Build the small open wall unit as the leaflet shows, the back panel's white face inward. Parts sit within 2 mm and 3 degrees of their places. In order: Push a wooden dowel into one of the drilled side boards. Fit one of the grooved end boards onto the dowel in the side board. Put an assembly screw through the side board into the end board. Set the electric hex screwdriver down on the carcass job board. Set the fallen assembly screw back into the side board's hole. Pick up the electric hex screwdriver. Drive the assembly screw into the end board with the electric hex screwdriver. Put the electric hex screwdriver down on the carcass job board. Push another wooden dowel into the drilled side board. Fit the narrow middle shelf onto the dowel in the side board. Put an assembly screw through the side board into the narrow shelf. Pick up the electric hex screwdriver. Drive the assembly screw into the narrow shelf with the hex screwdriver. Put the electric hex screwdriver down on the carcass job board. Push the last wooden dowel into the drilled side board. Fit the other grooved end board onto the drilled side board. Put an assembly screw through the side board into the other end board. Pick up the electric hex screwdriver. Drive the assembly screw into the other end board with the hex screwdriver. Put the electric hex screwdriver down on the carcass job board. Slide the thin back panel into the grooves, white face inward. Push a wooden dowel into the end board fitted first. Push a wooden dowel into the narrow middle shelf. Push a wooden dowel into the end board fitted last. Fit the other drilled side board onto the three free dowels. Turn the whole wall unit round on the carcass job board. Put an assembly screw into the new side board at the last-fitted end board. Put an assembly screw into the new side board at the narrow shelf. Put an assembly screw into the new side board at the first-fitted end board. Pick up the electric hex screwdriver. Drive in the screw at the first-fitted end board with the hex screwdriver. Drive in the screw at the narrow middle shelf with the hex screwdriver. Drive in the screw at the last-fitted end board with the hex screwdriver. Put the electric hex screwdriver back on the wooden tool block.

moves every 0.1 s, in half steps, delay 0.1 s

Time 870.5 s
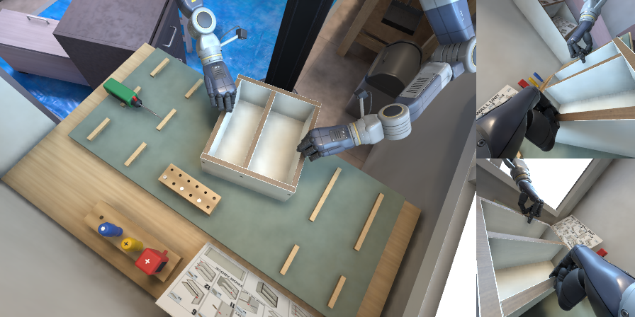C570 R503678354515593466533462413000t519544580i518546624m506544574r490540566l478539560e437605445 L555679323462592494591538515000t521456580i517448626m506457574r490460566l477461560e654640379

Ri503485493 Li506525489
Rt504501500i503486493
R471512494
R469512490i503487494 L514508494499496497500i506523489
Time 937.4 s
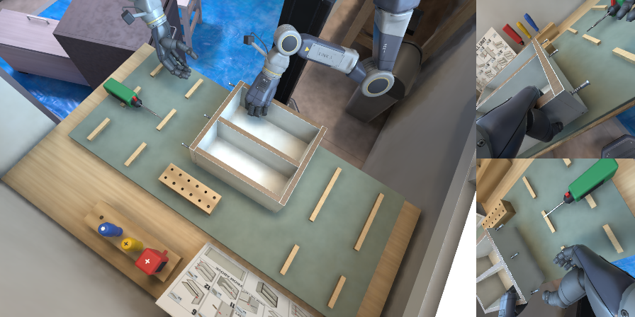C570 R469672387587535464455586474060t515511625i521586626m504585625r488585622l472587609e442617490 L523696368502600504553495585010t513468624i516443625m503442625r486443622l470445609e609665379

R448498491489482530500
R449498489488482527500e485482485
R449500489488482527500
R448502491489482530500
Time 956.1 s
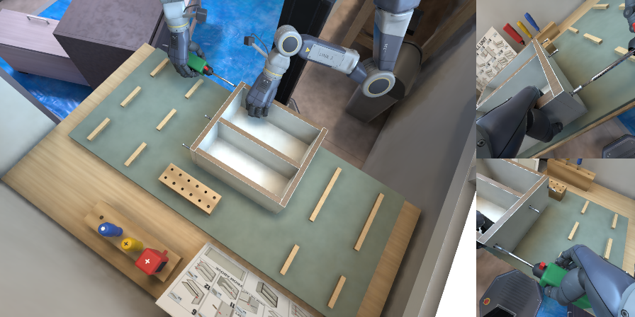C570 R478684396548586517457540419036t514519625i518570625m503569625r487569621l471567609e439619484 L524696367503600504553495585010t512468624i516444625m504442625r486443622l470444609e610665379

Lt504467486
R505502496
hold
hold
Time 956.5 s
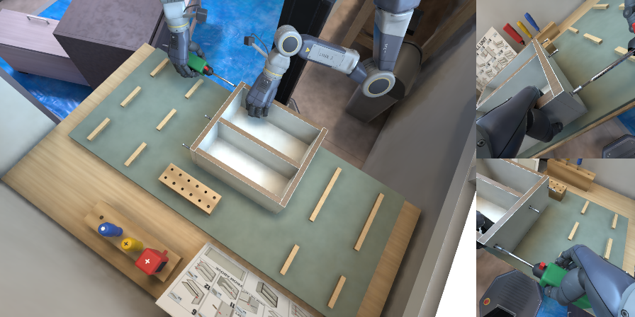C570 R478684395548586517457540419036t514519625i518569625m503569625r487569621l471567609e439619484 L524696367503600504553495585010t512468624i516444625m504442625r486443622l470444609e610665379

hold
hold
hold
hold
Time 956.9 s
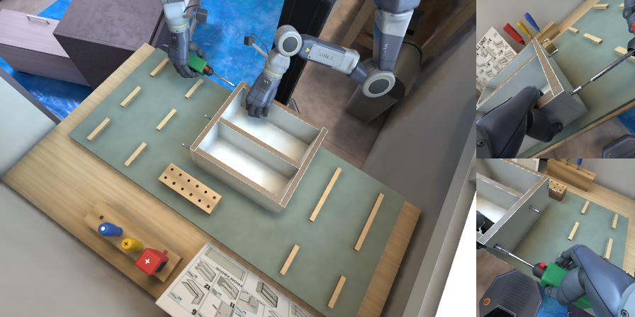C570 R478684395548586517457540419036t514519625i518569625m503569625r487569621l471567609e439620484 L524696367503600504553495585010t512468624i516444625m504442625r486443622l470445609e610665379

hold
R506502497
hold
hold
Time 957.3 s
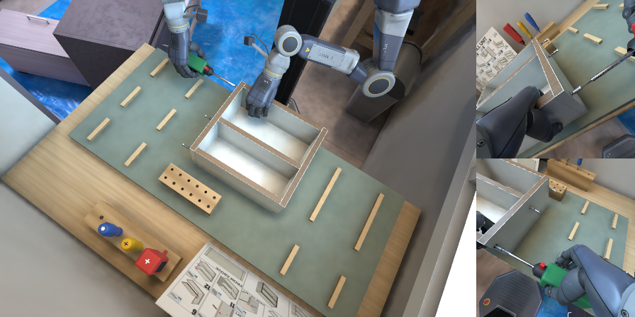C570 R478684395548586517457540419036t514519625i518569625m503569625r487569621l471567609e439620484 L524696367503600504553495585010t512468624i516444625m504442625r486443622l470445609e610665379

hold
hold
Ri502473491m500488497r500496500
R505500496
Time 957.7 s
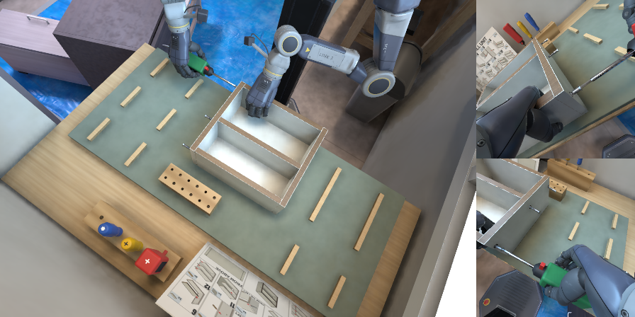C570 R479684395548586517457540419036t514519625i519569625m503569625r487569621l471567609e439620484 L524696367503600504553495585010t512468624i516444625m504442625r486443622l470445609e610665379

hold
R506500497i499474491r501495499l501497500
hold
hold
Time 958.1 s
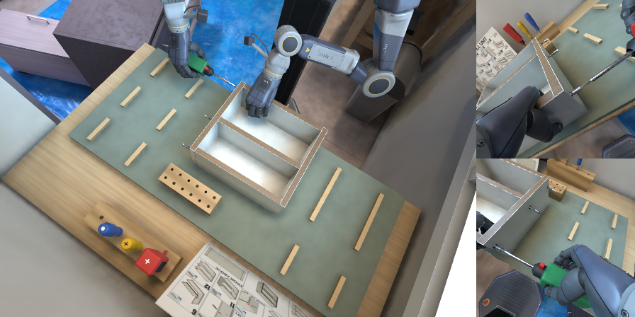C570 R478684395548586517457540419036t515519625i521569625m503569625r487569622l471567609e439620483 L524696367503600504553495585010t512468624i516444625m504442625r486443622l470445609e610665379

hold
R506500497
hold
hold
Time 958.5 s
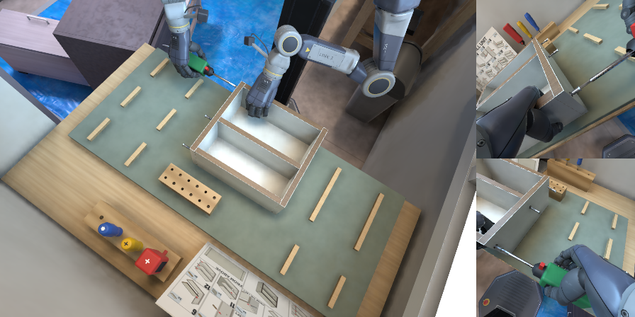C570 R479684395548586517457540419036t515519625i521569625m503569625r487569622l471567609e439620483 L524696367503600504553495585010t512468624i516444625m504442625r486443622l470445609e610665379

R506502497
hold
R506500497
R506500497
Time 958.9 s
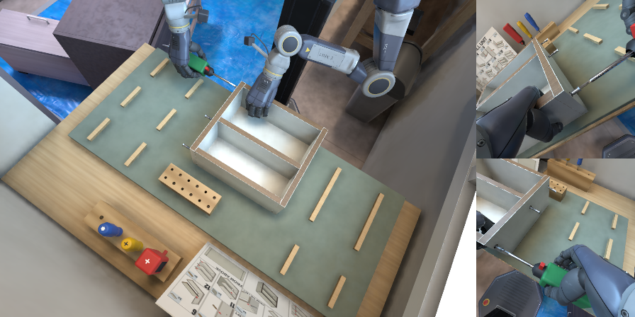C570 R479684395548586517457540419036t515519625i521569625m503569625r487569622l471567609e439620483 L524696367503600504553495585010t512468624i516444625m504442625r486443622l470444609e610665379

Lt505467486r501504499
hold
R506500497
hold
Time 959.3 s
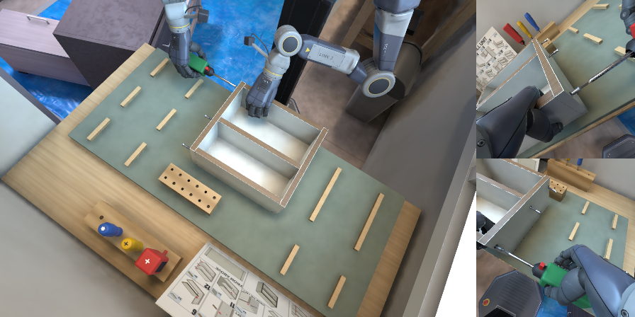C570 R479684395548586517457540419036t515519625i521569625m503569625r487569622l471567609e439620483 L524696367503600504553495585010t512468624i516444625m504442625r486443622l470445609e610665379

hold
hold
hold
hold
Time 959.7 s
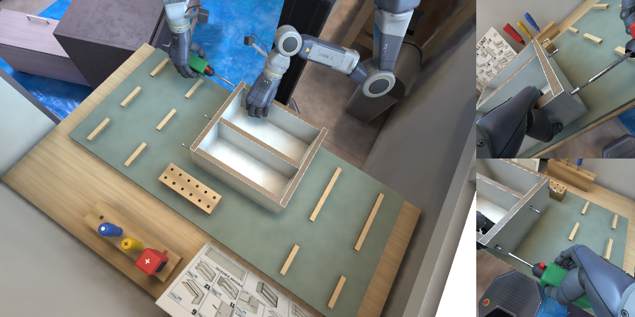C570 R479684395548586517457540419036t515519625i521569625m503569625r487569622l471567609e439620483 L524696367503600504553495585010t512468624i516444625m504442625r486443623l470445609e610665379

hold
hold
hold
hold
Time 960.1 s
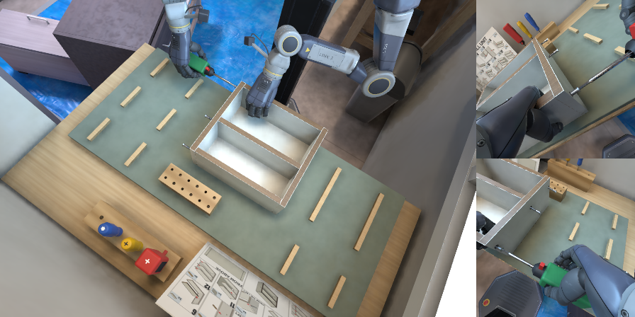C570 R479684395548586517457540419036t515519625i521569625m503569625r487569622l471567609e439620483 L524696367503600504553495585010t512468624i516444625m504442625r486443623l470445609e610665379

R506502497
Li504519492r501505498
hold
Li500514494m500506497
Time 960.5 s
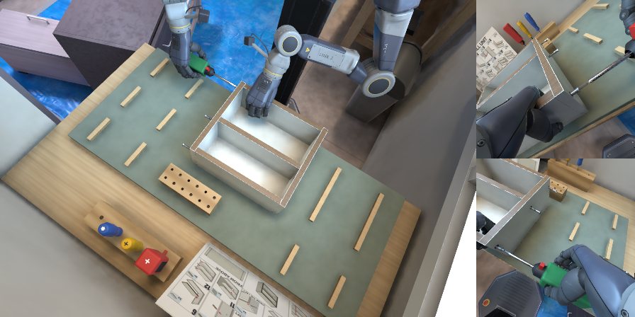C570 R479684395547586517457540419036t515519625i521569625m503569625r487569622l471567609e439620483 L524696367503600504553495585010t513469624i525444625m504443625r486443622l471445609e610665379

Lt505466486i493504499l504505498
R506500497
Li497511496m501505498l505505498
Lt507467486i498514494
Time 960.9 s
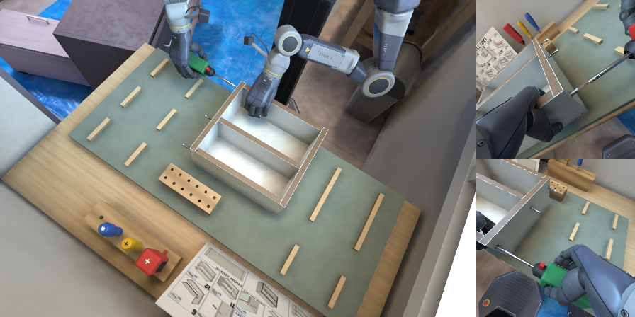C570 R479684395548586517456540419036t515519625i521569625m503569625r487569622l471567609e439620483 L524696367503600504553495585011t512468624i523442626m503442625r486442622l470444609e610665379

Ll505505498
hold
Li497513495l505504498
R506502497 Lm500506497l504504498
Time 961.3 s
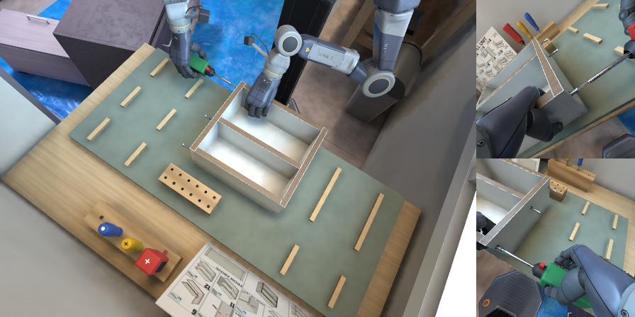C570 R479684395547586517456540419036t515519625i521569625m503569625r487569622l471567609e439620483 L524696367503600504553495585011t513468624i523443626m503442625r486442622l472444609e610665379

hold
R506500497 Lt508467485i498515494l503503499
hold
hold
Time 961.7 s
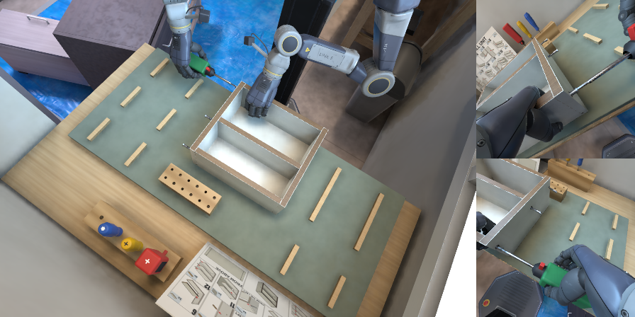C570 R480684395547586517456540419036t515519625i521569625m503569625r487569622l471567609e439620483 L524696367503600504553495585011t512468624i522443626m503442625r486442622l473444609e610665379

hold
R506502497 Lm501506498l502503499
hold
hold
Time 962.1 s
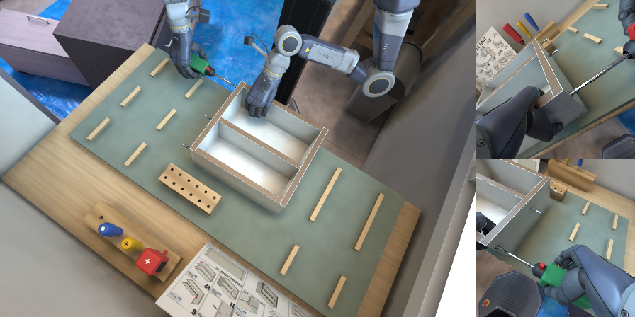C570 R480684395547586517456540419036t515519625i521569625m503569625r487569622l471567609e439620483 L524696367503600504553495585011t512468624i521443626m503442625r486442622l473444609e610665379

R506500497 Lt509467486l502503499
hold
hold
R506502497
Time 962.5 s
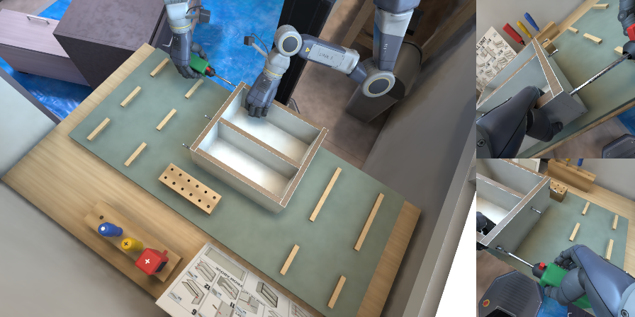C570 R480684395547586517456540419036t515519625i521569625m503569625r487569622l471567609e439620483 L524696367503600504553495585011t513468624i521443626m503442625r486442622l472444609e610665379

Lt510467485l501503499
R506500497
hold
hold
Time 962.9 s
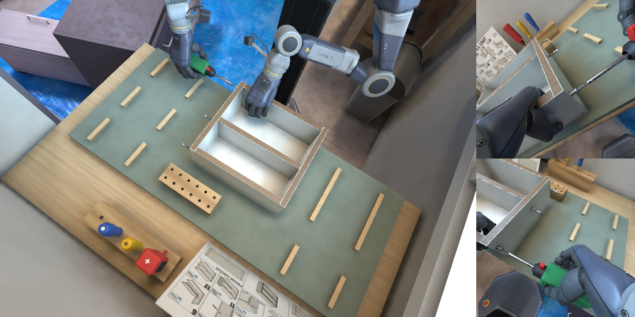C570 R480684395547587517456539419036t515519625i521569625m503569625r487569622l471567609e439621483 L524696367503600504553495585011t513468624i521443626m503442625r486442622l472444609e610665379

R507502495
hold
R508500497
R508500497
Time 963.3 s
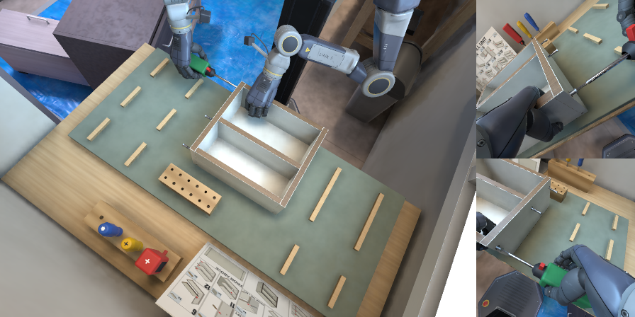C570 R480684394547587517456539419036t514519625i521569625m503569625r487569622l471567609e439621482 L524696367503600504553495585011t513468624i521443626m503442625r486442622l472444609e610665379

hold
hold
hold
Lt511467485i499516493r501506498l501504499
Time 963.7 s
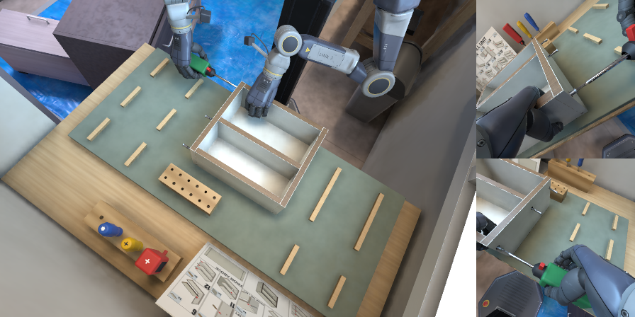C570 R480684394547587517456539419036t514519625i521569625m503569625r487569622l471567609e439621482 L524696367503600504553495585011t513468624i521443626m503442625r486442622l472444609e610665379

hold
hold
R509500496
hold
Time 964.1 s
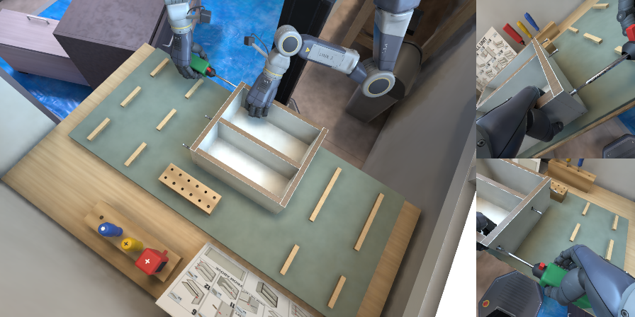C570 R480684394547587517456539419036t514519625i521569625m503569625r487569622l471567609e439621482 L524696367503600504553495585010t514468624i523443625m503442625r486443622l472444609e610665379

hold
hold
hold
hold
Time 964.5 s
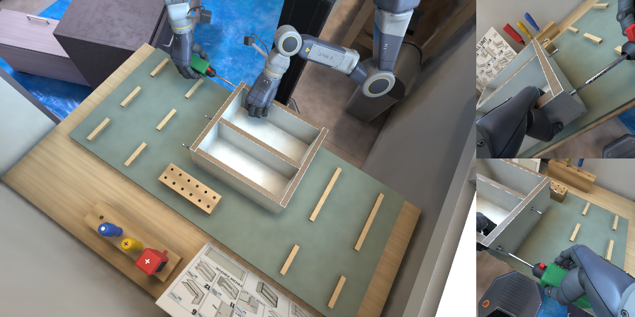C570 R480684394547587517456539419036t514519625i521569625m503569625r487569622l471567609e439621482 L524696367503600504553495585010t513468624i523443625m503442625r486443622l472444609e610665379

Lt512467485r501506497l502505499
hold
R508502497
hold
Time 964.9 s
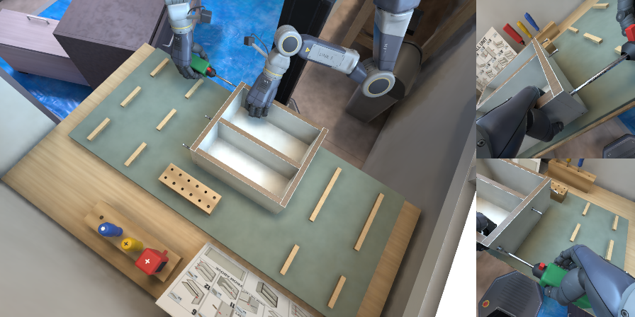C570 R480684394547587517456539419036t514519625i521569625m503569625r487569622l471567609e439621482 L524696367503600504553495585010t514468624i523443625m503442625r486443622l472444609e610665379

hold
R509500496
hold
hold
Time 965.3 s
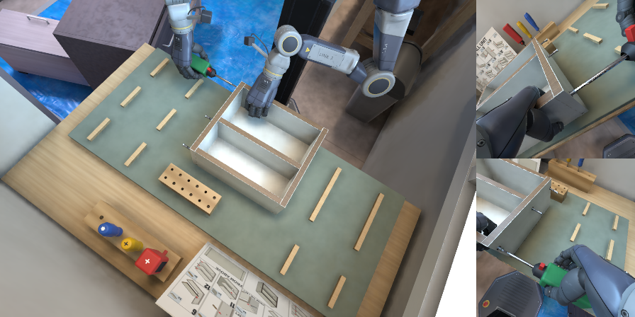C570 R481684394547587517456539419036t514519625i521569625m502569625r487569622l471567609e439621482 L524696367503600504553495585010t514468624i523443625m503442625r486443622l472444609e610665379

hold
hold
hold
hold
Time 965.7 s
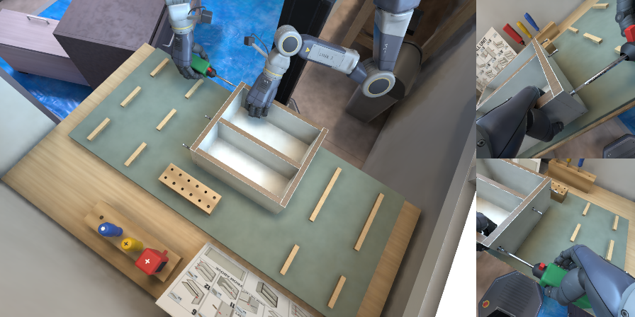C570 R481684394547587516456539419036t514519625i521569625m502569625r487569622l471567609e439621482 L524696367503600504553495585010t514468624i523443625m503442625r486443622l472444609e610665379

hold
hold
hold
hold
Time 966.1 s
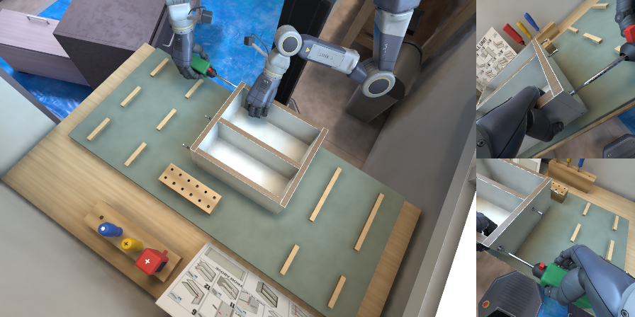C570 R481684394547587516456539419036t514519625i521569625m502569625r487569622l471567609e439621482 L524696367503600504553495585010t514468624i523443625m503442625r486443622l472444609e610665379

Lt512466484i497517493m501506497l502505498
hold
hold
hold
